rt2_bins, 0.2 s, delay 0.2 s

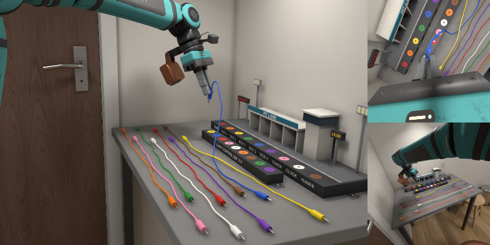R 707 248 161, 27 -31 -91, -75 -66 0, 10. Camera 292 -757 342, 31 92 -25, 95 -32 1

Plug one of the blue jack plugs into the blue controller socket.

0 131 125 125 122 123 128 255
